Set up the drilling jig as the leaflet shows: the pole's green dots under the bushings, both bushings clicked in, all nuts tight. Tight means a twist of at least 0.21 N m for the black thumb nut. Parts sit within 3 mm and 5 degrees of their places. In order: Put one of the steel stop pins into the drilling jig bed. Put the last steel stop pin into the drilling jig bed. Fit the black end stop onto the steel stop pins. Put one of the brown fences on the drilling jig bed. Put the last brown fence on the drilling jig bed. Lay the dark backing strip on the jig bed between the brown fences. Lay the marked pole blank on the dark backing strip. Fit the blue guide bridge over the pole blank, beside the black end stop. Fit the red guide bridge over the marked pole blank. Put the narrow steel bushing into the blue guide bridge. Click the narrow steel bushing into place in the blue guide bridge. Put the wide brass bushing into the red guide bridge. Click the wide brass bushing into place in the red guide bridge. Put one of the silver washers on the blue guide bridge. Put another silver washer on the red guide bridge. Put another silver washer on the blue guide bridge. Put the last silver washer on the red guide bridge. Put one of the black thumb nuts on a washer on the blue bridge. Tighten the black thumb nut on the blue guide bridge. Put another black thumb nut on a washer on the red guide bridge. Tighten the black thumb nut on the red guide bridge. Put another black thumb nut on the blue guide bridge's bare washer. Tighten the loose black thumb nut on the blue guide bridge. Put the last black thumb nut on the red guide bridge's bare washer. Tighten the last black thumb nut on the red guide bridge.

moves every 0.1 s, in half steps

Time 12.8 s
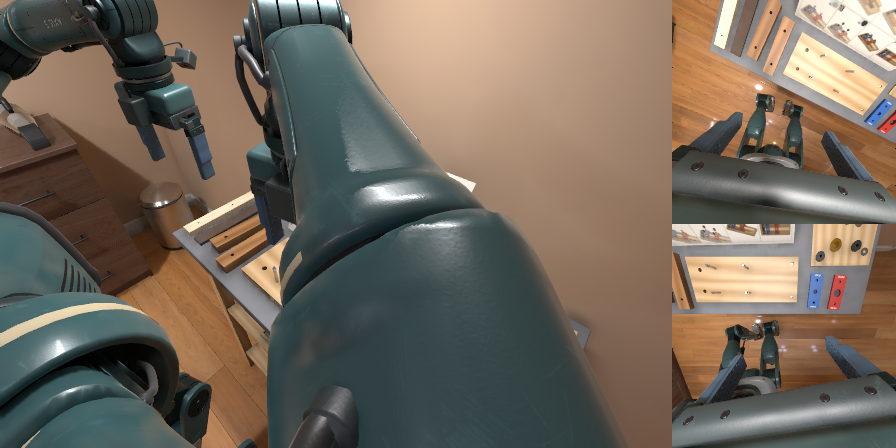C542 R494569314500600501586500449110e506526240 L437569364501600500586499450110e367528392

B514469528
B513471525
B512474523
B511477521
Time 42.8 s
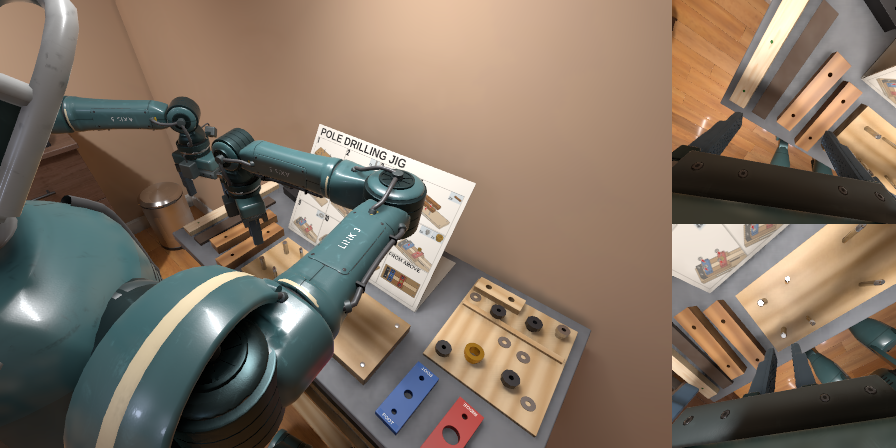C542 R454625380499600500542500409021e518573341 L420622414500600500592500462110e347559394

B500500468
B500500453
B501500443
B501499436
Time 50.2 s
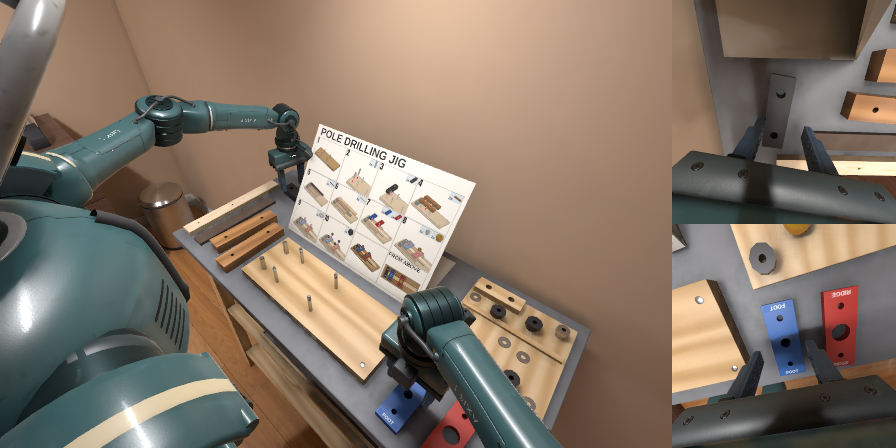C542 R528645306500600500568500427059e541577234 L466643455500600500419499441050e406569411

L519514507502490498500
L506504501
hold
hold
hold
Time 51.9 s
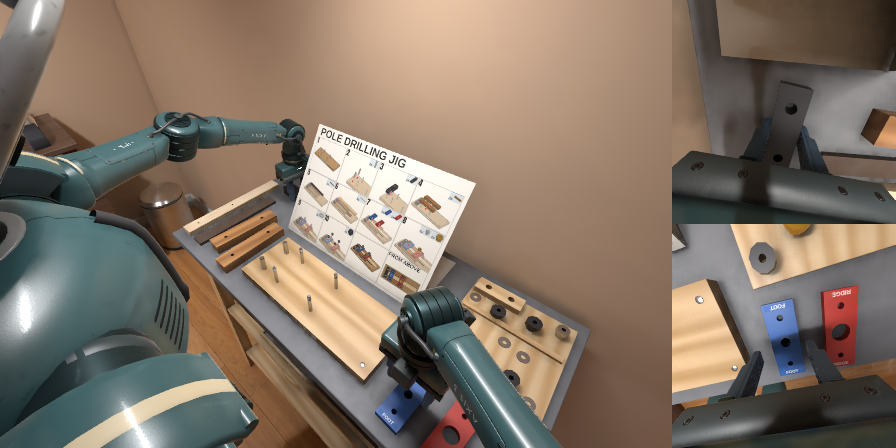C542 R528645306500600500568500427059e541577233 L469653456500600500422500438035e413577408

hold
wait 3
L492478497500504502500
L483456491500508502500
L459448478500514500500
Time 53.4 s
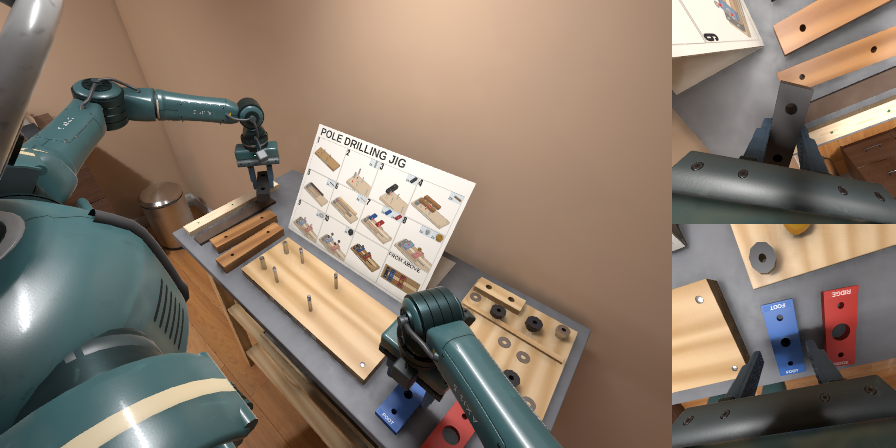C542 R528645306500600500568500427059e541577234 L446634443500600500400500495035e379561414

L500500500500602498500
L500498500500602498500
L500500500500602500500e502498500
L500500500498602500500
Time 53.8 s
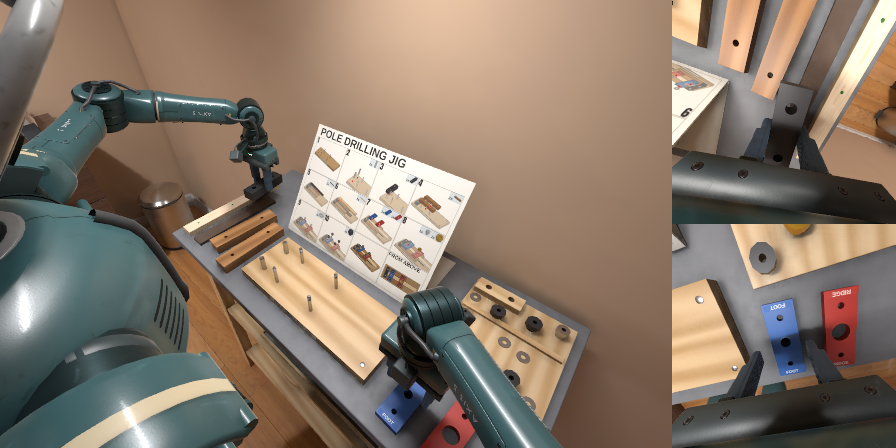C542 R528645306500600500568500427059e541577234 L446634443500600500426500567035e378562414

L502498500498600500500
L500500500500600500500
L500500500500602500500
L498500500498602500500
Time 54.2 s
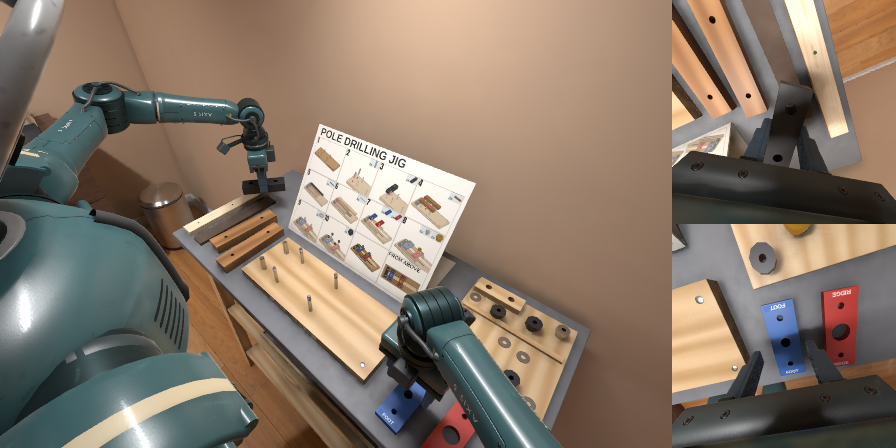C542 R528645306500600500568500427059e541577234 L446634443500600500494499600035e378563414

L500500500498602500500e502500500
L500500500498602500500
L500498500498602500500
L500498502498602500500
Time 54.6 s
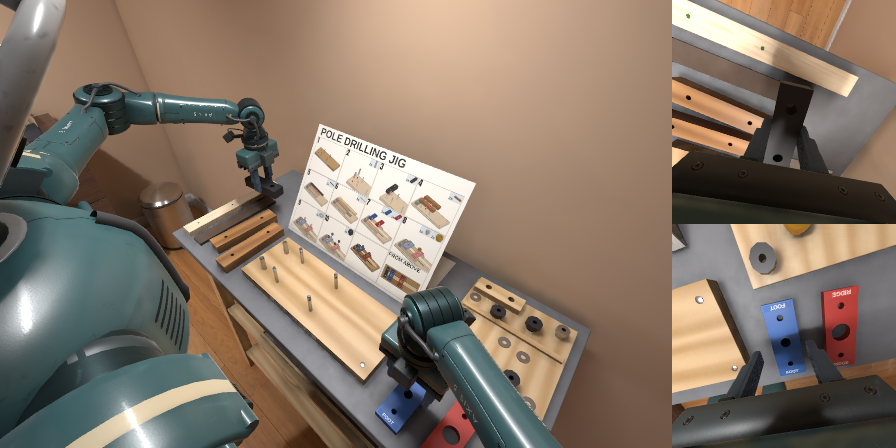C542 R528645306500600500568500427059e541577233 L446634443500600500558500581035e378564414

L500500500498594498500e498498500
L500500500500558500500
L500500500500520500500
hold
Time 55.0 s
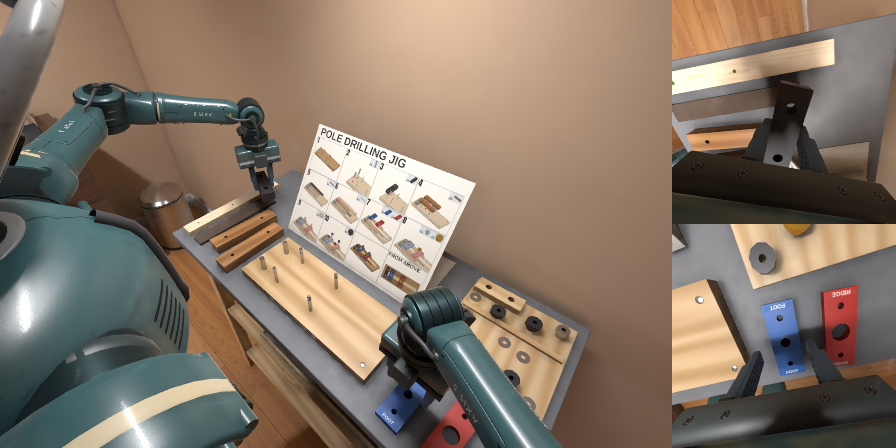C542 R528645306500600500568500427059e541577233 L446634444500600500592500538035e378563414

L500500500500500500500
L501498496500502500500
L505498483500510500500
L507500467500518500500
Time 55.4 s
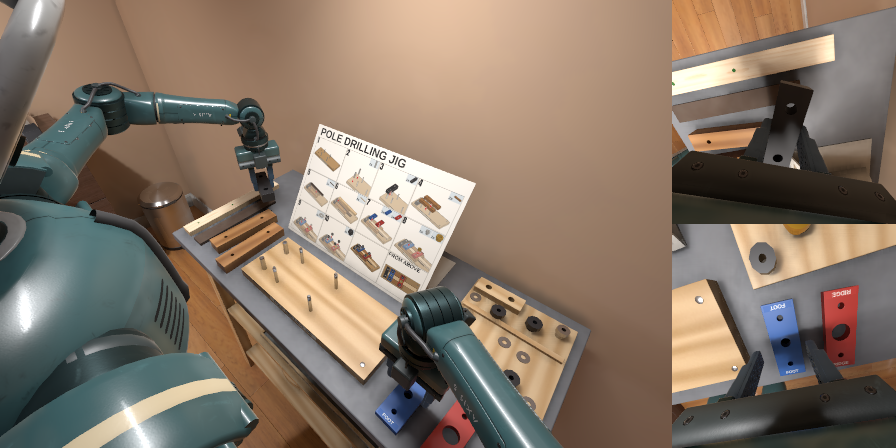C542 R528645306500600500568500427059e541577234 L447634442500600500594500535035e378563414

L511500451500528500500
L515500442500534500500
L515498438500536500500
L516498436500538500500
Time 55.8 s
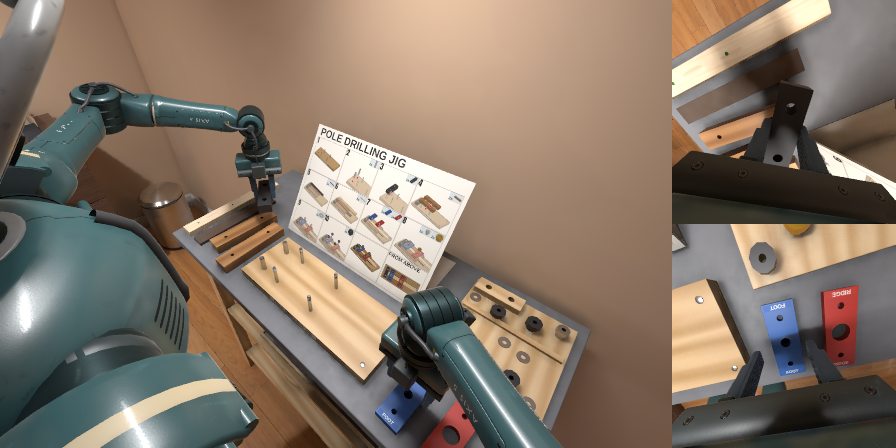C542 R528645306500600500568500427059e541577234 L449634431500600500599500515035e377563413

L516500436498536500500
L516500436498536500500
L515500438500538500500
L514500437500538500500
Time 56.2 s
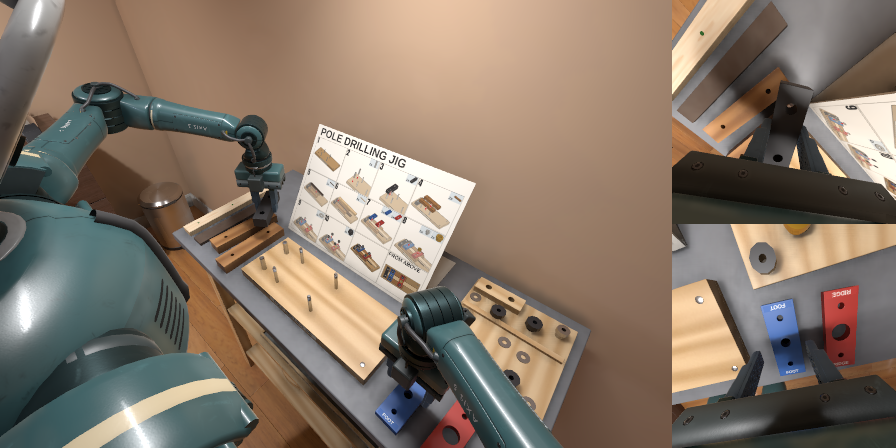C542 R528645306500600500568500427059e541577234 L453634415500600501598500482035e379563414

L514500435498536500500e516490500
L516498436498536500500
L515498438500536500500
L515500438500536500500
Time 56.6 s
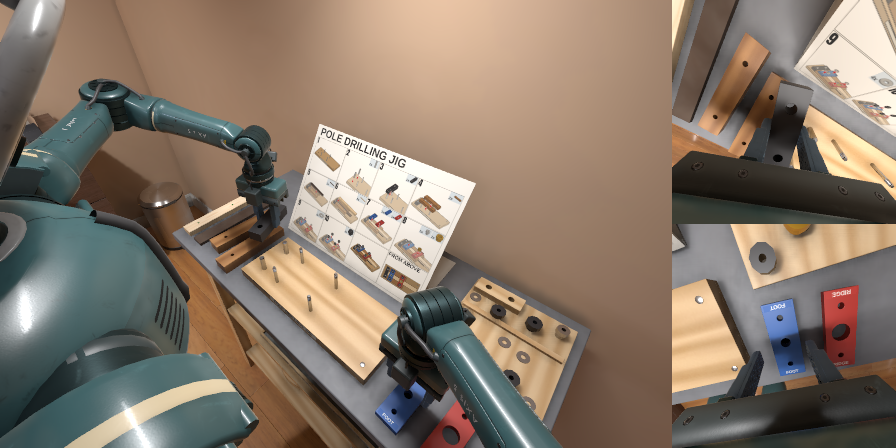C542 R528645306500600500568500427059e541577234 L456634401500600501589500455035e383561414

L515500438498536500500
L515500440498536500500
L512500449500528500500
L508500463500520500500
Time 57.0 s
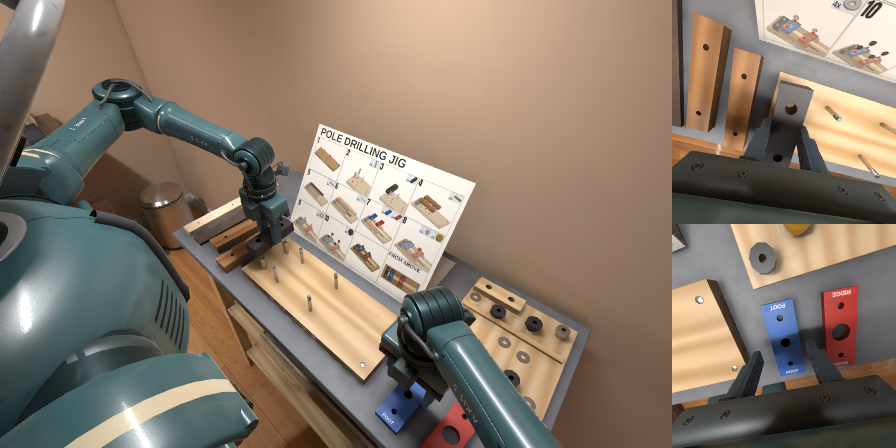C542 R528645306500600500568500427059e541577234 L459634388500600500575500434035e390561414

L505500481500512500500
hold
hold
hold
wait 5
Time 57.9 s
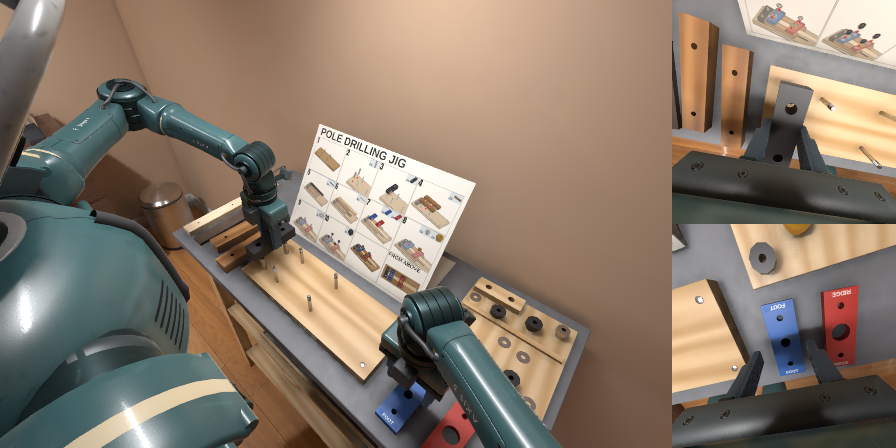C542 R528645306500600500568500427059e541577233 L459634385500600500571500430035e391561414

L500508498
L501518496500500498500
L503518496
L500514498
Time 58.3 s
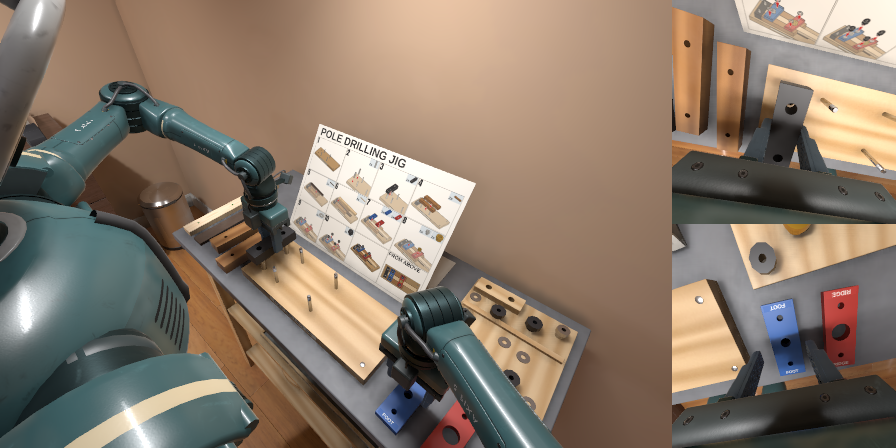C542 R528645306500600500568500427059e541577233 L460637385501600501571500430035e392563414

L500510500
L500508500
L500506500
hold
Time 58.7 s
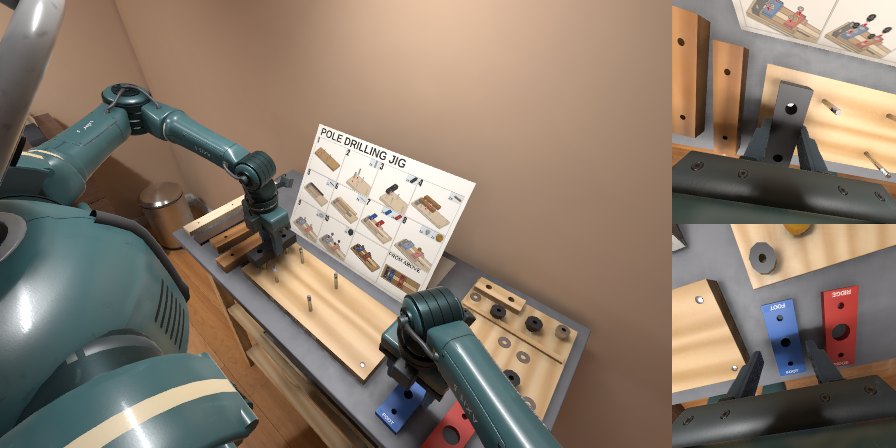C542 R528645306500600500568500427059e541577233 L460639385501600500571500430035e392564414

hold
hold
L500514500
L500528500
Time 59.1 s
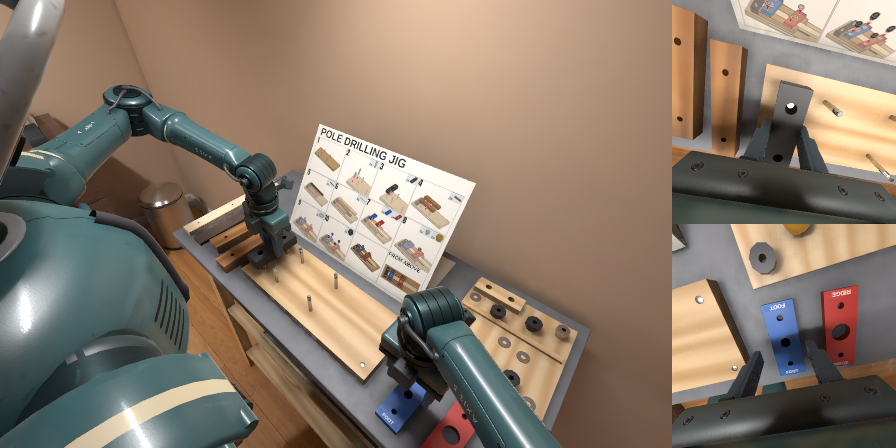C542 R528645306500600500568500427059e541577233 L460640385501600501571500430035e392564414

L500534500
L500530500
L500522500e504502501
L500512500
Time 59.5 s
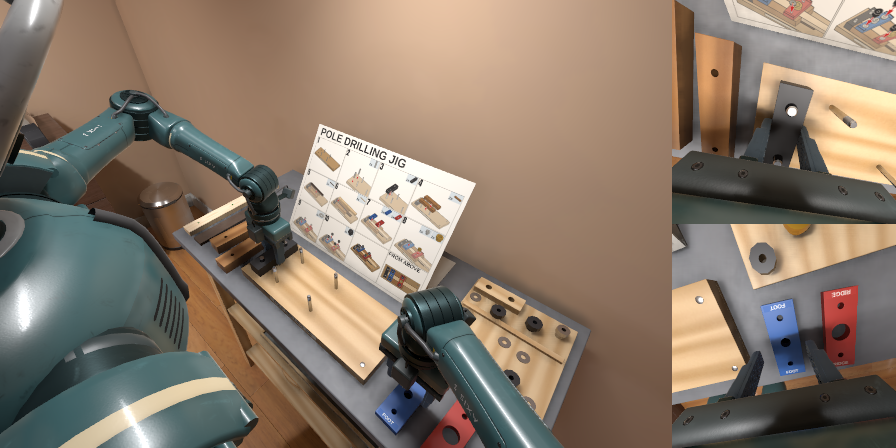C542 R528645306500600500568500427059e541576234 L460647385501600500571500430035e394567414

hold
hold
hold
L500502500500500500510
hold
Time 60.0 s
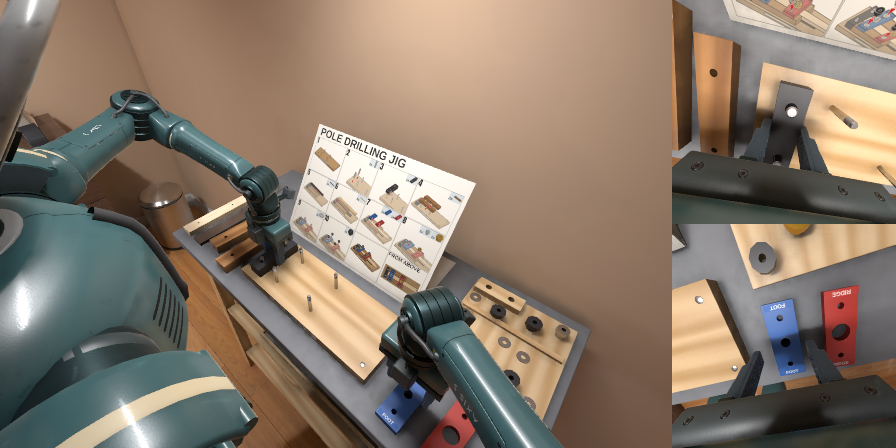C542 R528645306500600500568500427059e541576234 L460647385501600500571499430035e394567414

hold
hold
hold
hold
L500470500
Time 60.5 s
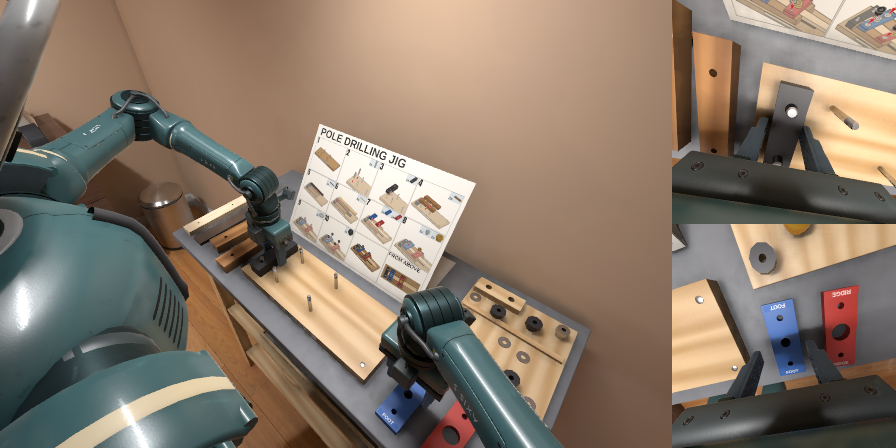C542 R528645306500600500568500427059e541576234 L460647385501600500571500430045e394567414

L493444505500498500511
L470446524
L447462543
L429492556
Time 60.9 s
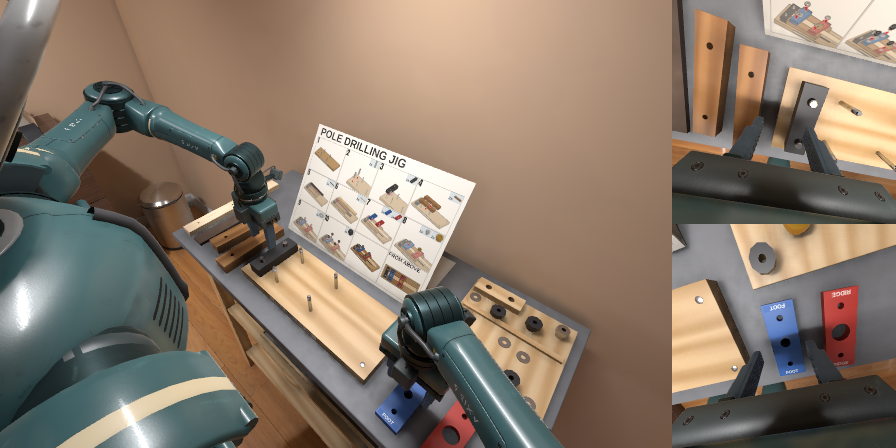C542 R528645306500600500568500427059e541576234 L454637390501600500572500431056e384562414

L427520558500498502500
L447538541
L472540522
L489526508
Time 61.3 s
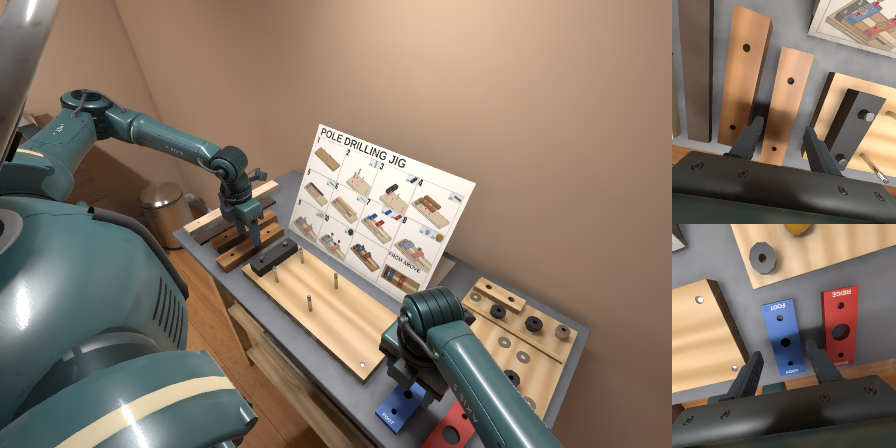C542 R528645306500600500568500427059e541576234 L442643399500600500573500431056e371566413

L495510503500498500500
hold
hold
hold
L501518504
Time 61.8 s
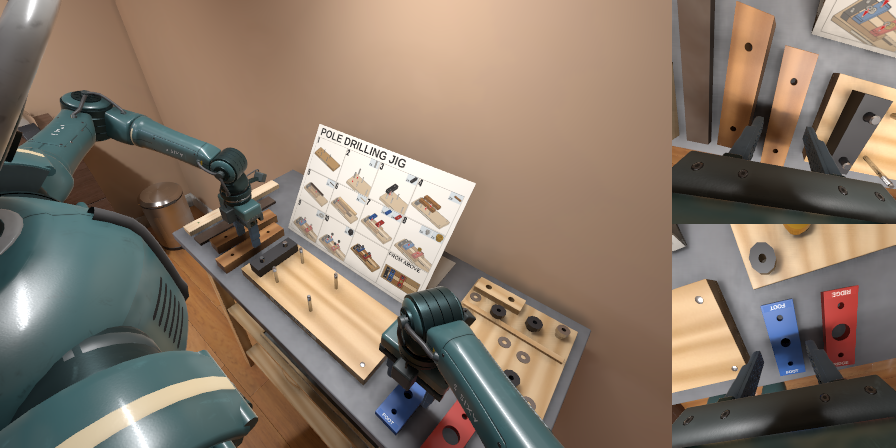C542 R528645306500600500568500427059e541576234 L441645400500600500573500432056e370566413

L501536506
L499540504
L500536502500500498500
L500522502
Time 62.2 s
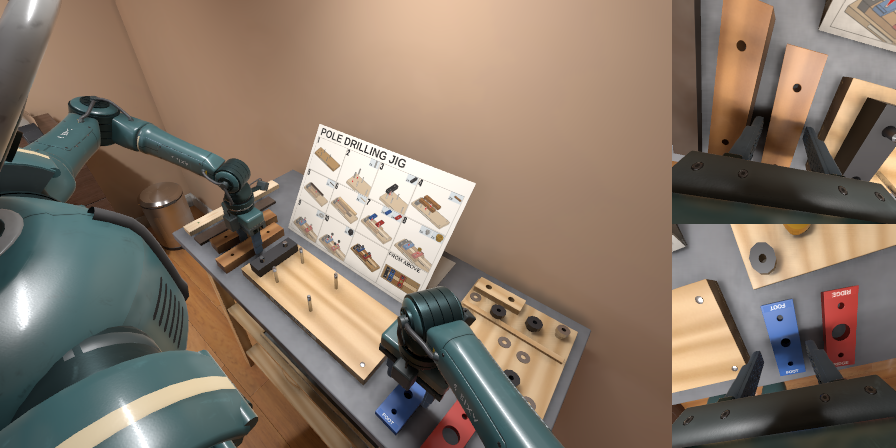C542 R528645306500600500568500427059e541576234 L441653401501600500573500432056e372570413

hold
hold
L500498500500500500460
L500500500500500500460
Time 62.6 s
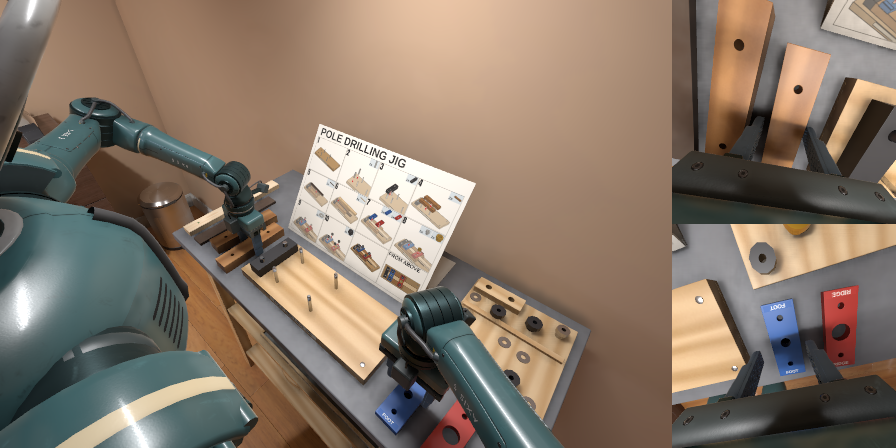C542 R528645306500600500568500427059e541576234 L441653401501600500573499432050e372570413

L500500500500500500460
L500500500500500500460
hold
hold
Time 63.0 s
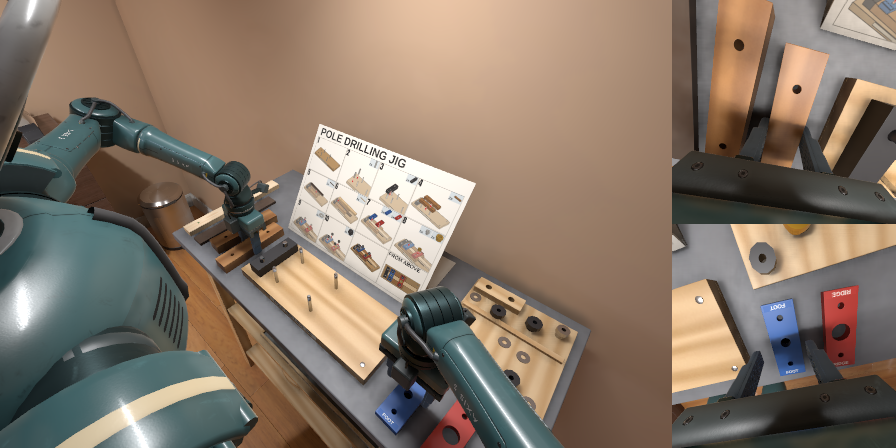C542 R528645306500600500568500427059e541576234 L441653401501600500573499432040e372570413

L502474498e498484502
L502448498500498500500e494474497
Re500500498 L507436497500486500500
L509436493500474500500
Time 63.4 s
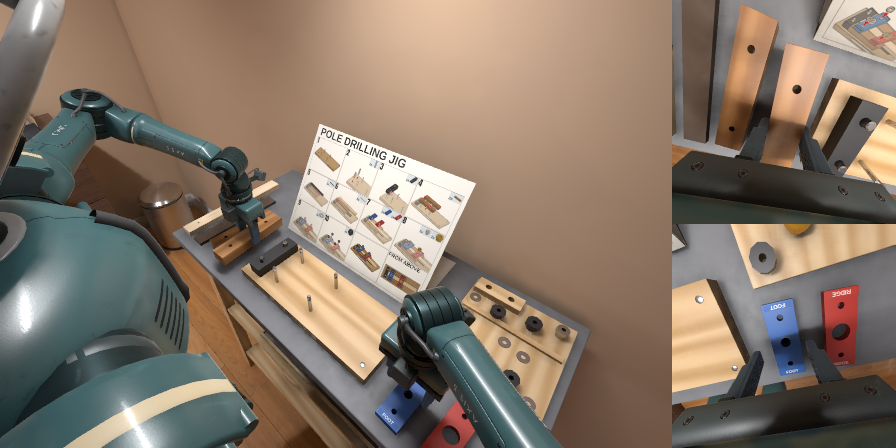C542 R528645306500600500568500427059e541577233 L443642400501600500578499437040e371565413

L516440490500468500500
L520450489500466502500
L524460485500466502500
L529472482500466500500
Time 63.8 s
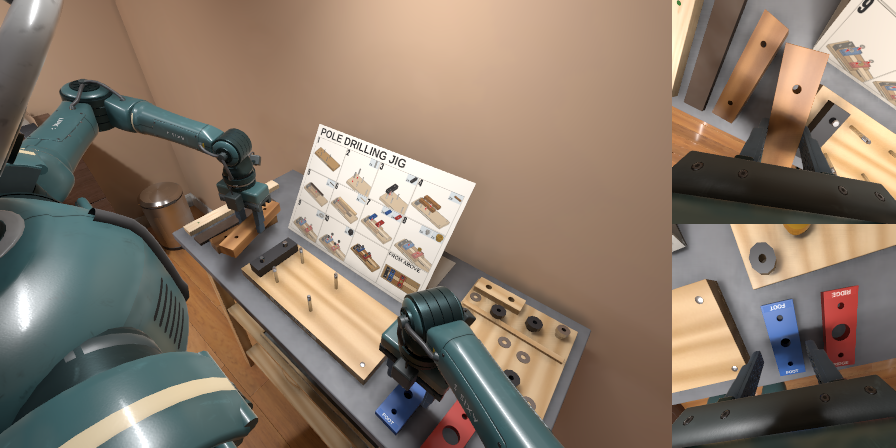C542 R528645306500600500568500427059e541576234 L447632397500600500592500460040e374561413

L533482481500466498500
L536492479500466500500
L540498476500464500500
L542498474500466500500
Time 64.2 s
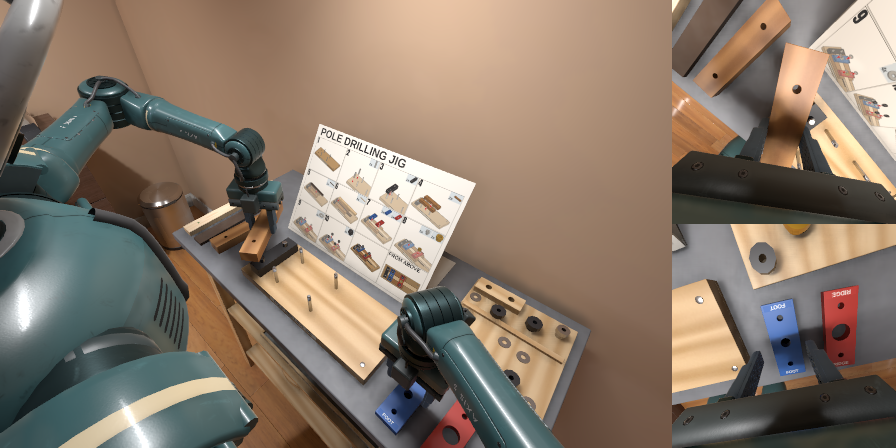C542 R528645306500600500568500427059e541576234 L455631392500600500599500486040e383560414

L542498476500466498500
L540500476500464498500
L540500476500464500500
L540500474500466500500
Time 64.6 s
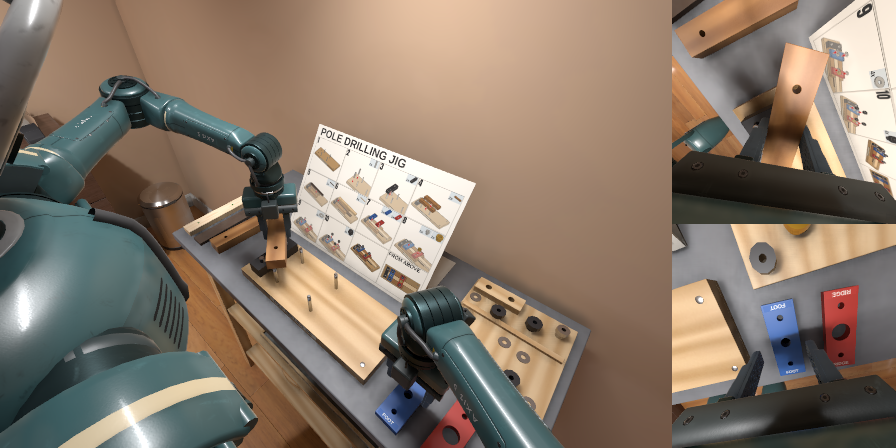C542 R528645306500600500568500427059e541576234 L465631386500600500599499513040e394560413

L542500474500466500500e550492491
L542498476500466500500
L542498476500464498500
L540498474500464498500
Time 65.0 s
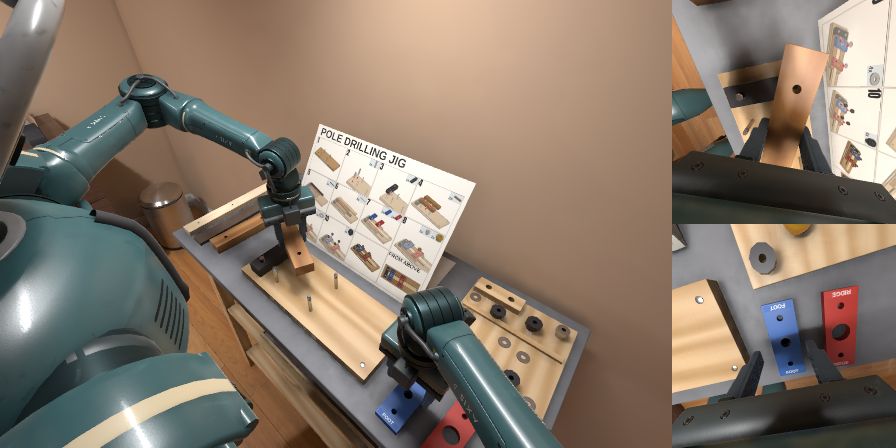C542 R528645306500600500568500427059e541577234 L473631381501600500593499536040e405559411

L540500474500466500500
L542500476500466500500
L542500476500466498500
L540498476500466498500
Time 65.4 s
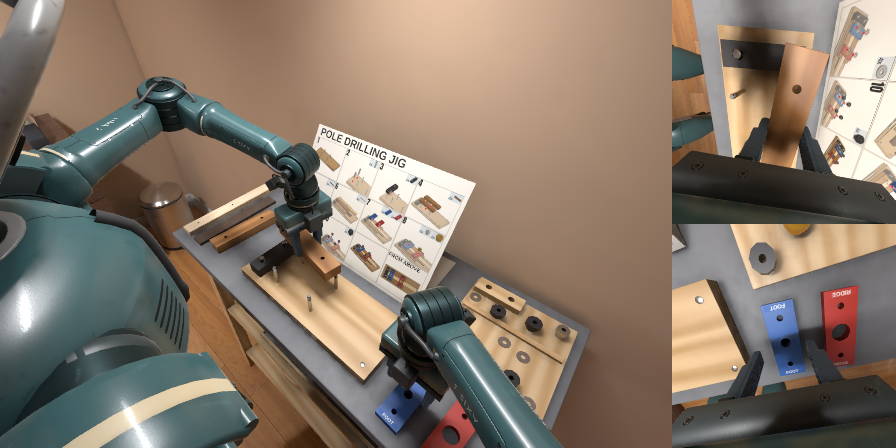C542 R528645306500600500568500427059e541577234 L482631375501600500580499560040e415559408

L531498480500472500500
L522498485500480500500
L511500494
L504500499
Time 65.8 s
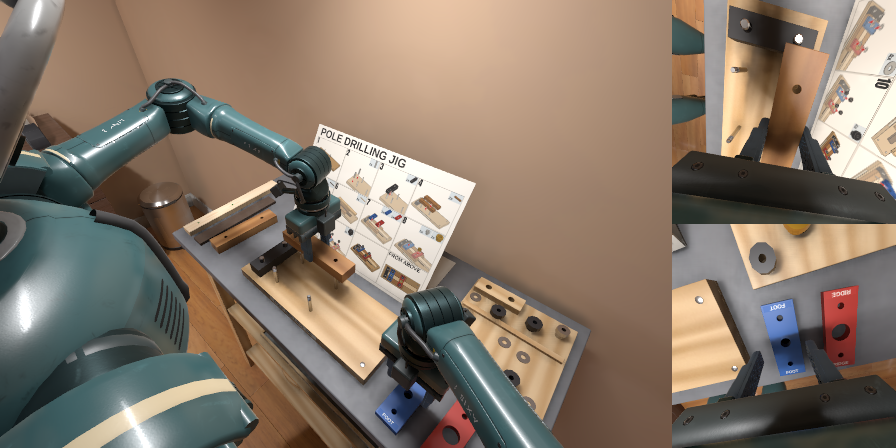C542 R528645306500600500568500427059e541577234 L487631372501600500570499572040e420560405

L500500500500500500500
hold
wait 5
L500508500
L498518498
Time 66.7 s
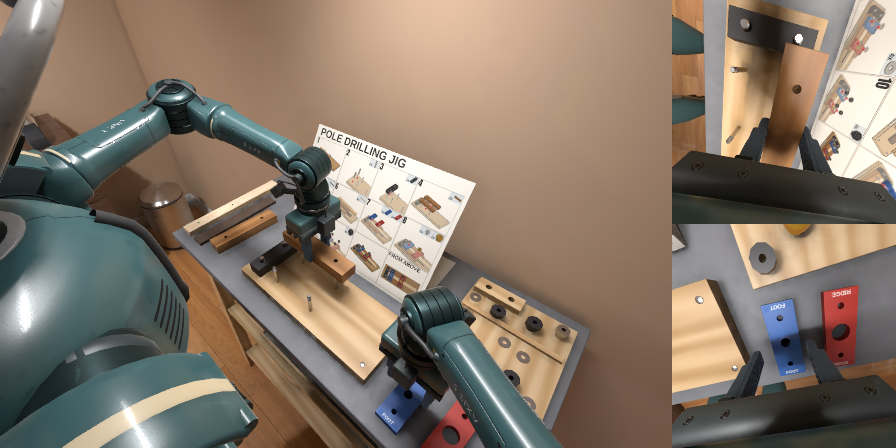C542 R528645306500600500568500427059e541577234 L487631372501600500570499572040e420560405

L498518498
L500512500
L502508500
L500508500
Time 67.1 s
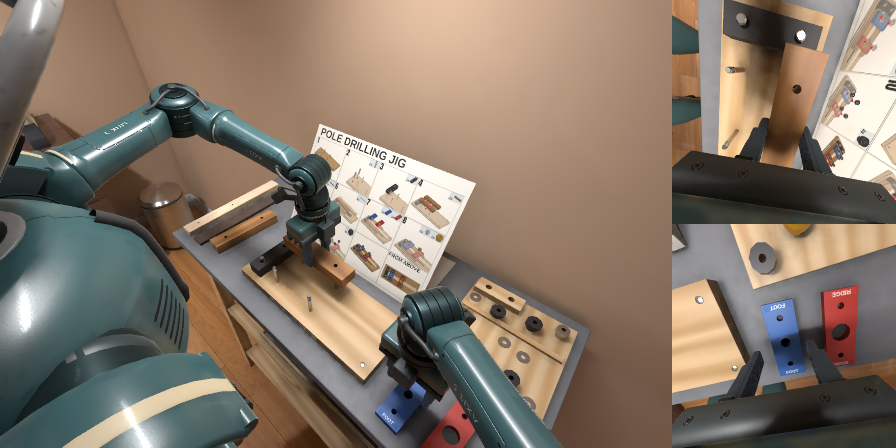C542 R528645306500600500568500427059e541577234 L487635372501600500570499572040e421562405

hold
hold
L500500500
hold
L500500500
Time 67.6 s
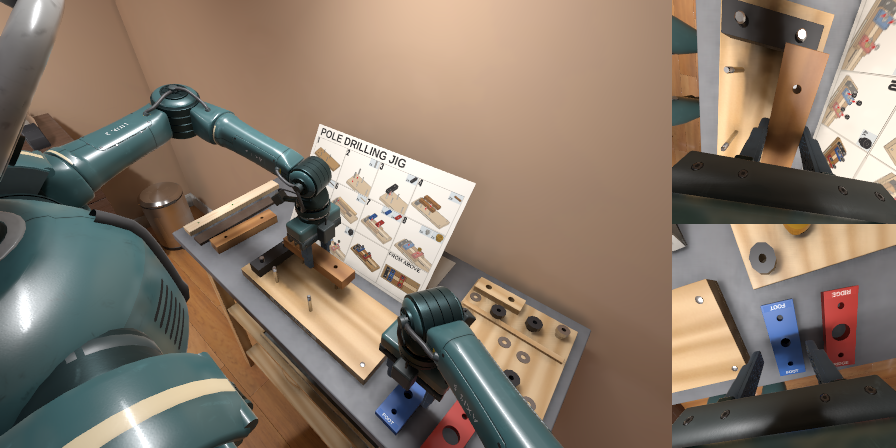C542 R528645306500600500568500427059e541577234 L487636372501600500570499572040e421562405

L500504500
L500510500
L500512500
L500510500
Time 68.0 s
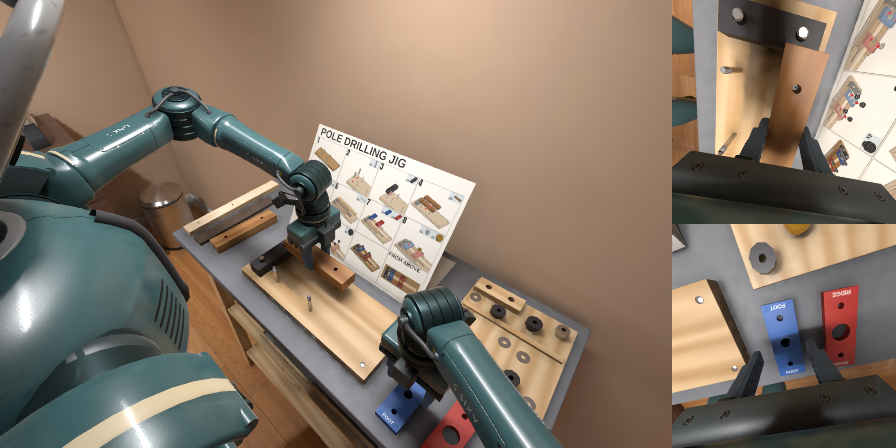C542 R528645306500600500568500427059e541577234 L487638372501600500570500572040e421563405

L500506500
hold
hold
L504502501
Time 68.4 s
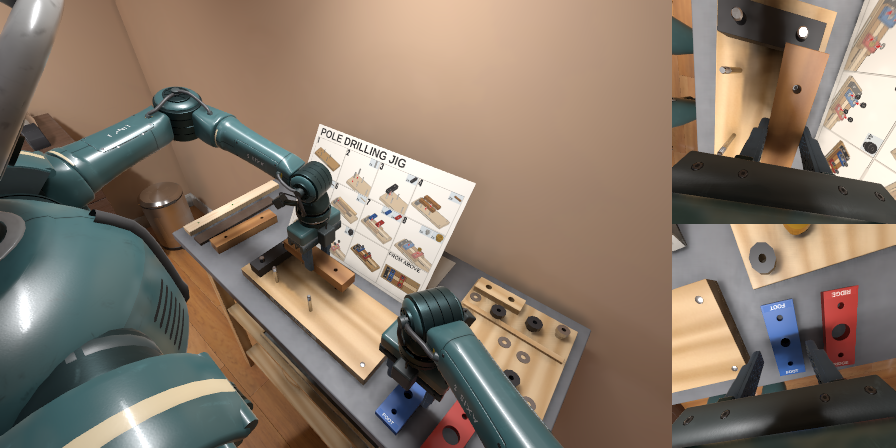C542 R528645306500600500568500427059e541577234 L487638372500600501570499572040e422563405

L506500501
L500500500
L494500499
L495500503
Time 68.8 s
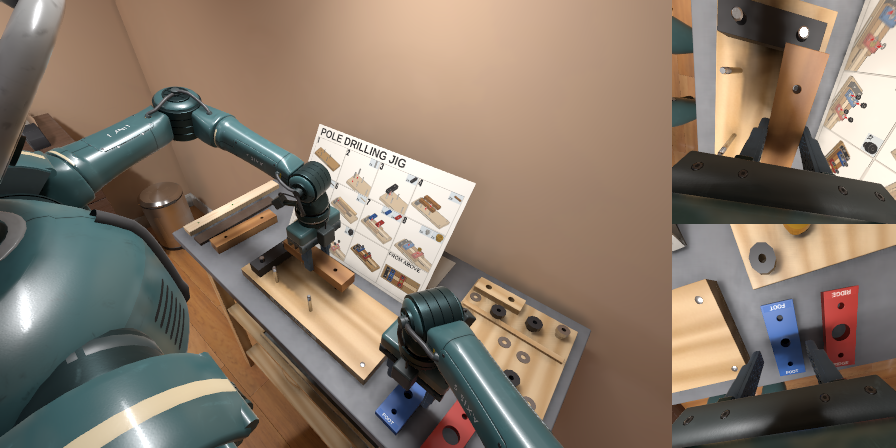C542 R528645306500600500568500427059e541577234 L487638372501600500570499572040e421563405

L501500506
L502500500500500502500
L501500494e511492494
L501500496
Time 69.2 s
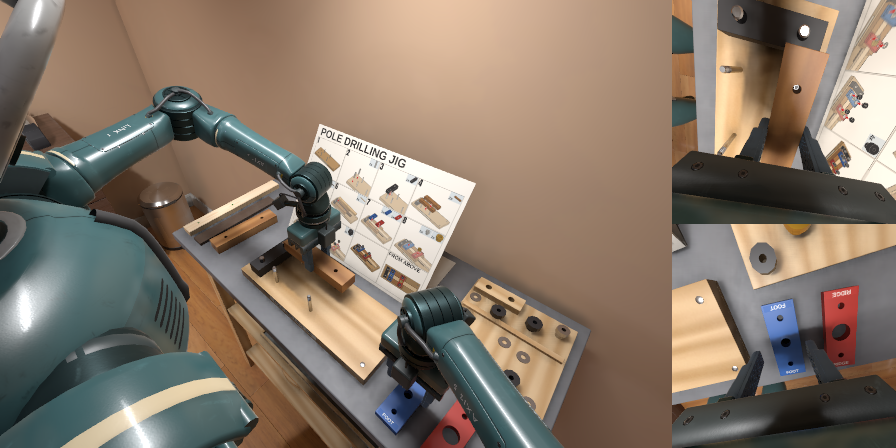C542 R528645306500600500568500427059e541577234 L487638372500600500570500572040e422563405

L500498502
L500500502
hold
hold
L500500500
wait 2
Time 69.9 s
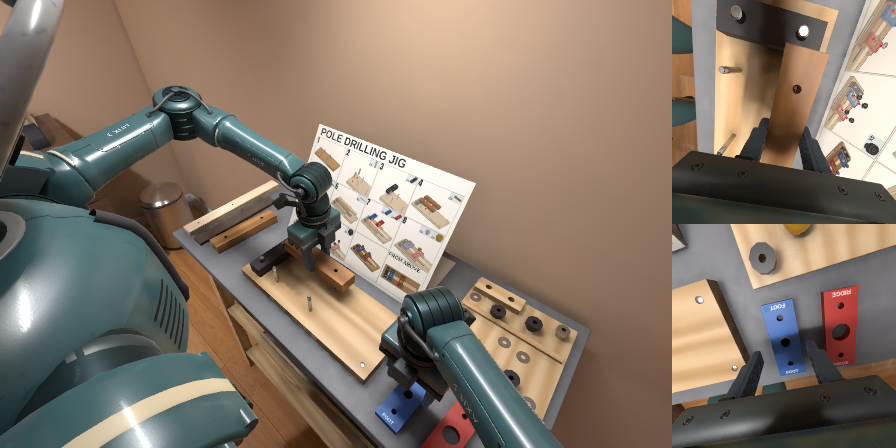C542 R528645306500600500568500427059e541577234 L487638372500600500570500572040e422563405

L500516500
L500530500
L500534500
L502530500
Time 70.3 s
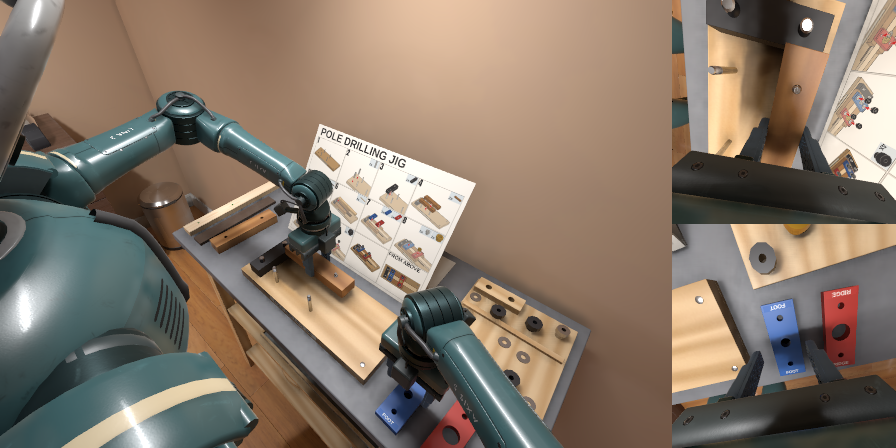C542 R528645306500600500568500427059e541577234 L487643372500600500570500572040e422566405

L502522502
L502512502
hold
hold
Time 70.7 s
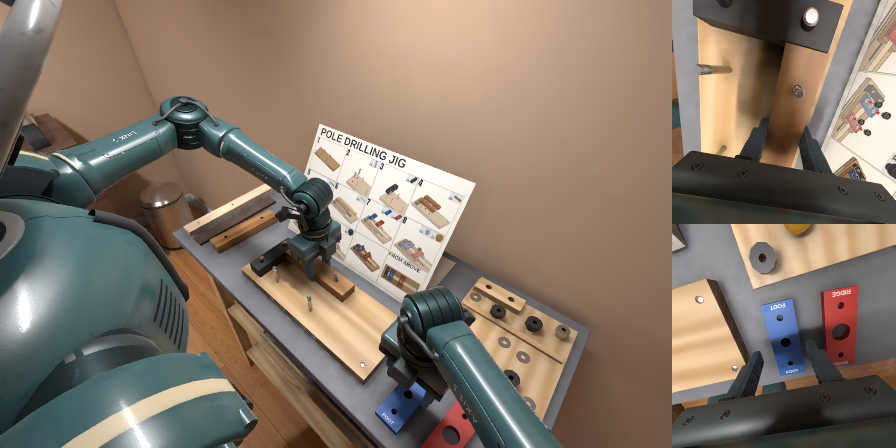C542 R528645306500600500568500427059e541577234 L487647372500600500569500572040e423568404

L502502502500500500510
hold
hold
hold
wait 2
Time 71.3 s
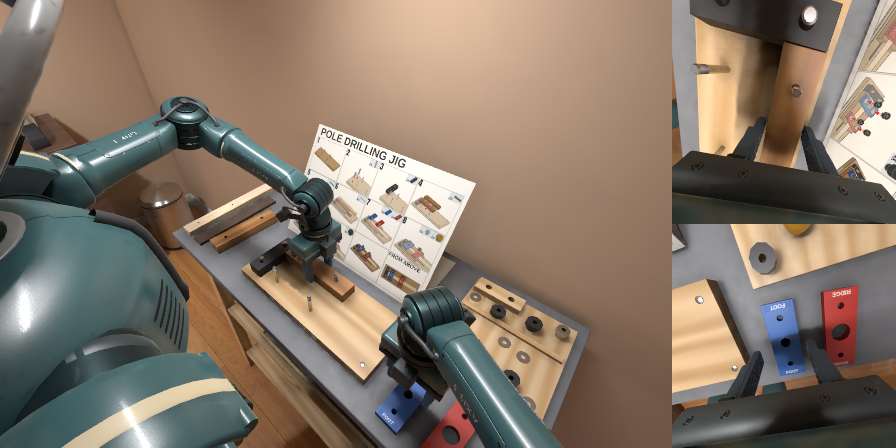C542 R528645306500600500568500427059e541577234 L487647372500600500569500572050e423568404

L500470500
L498440502500500500505
L488424510500504500500
L477424519500508500500
